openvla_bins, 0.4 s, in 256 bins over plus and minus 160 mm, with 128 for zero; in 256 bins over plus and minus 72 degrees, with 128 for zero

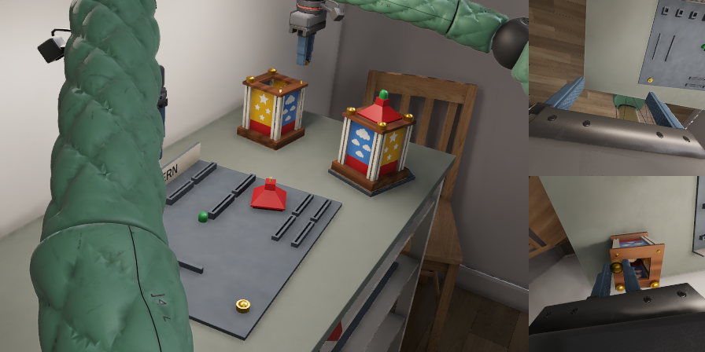R 101 -298 1570, -8 87 48, -50 38 -78, 21. L -174 -12 754, -8 87 48, 52 -37 77, 110. Base. Camera 709, 8 -87 -48

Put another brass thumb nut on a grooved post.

128 135 132 128 126 128 37 128 128 128 128 128 128 255 128 128 128
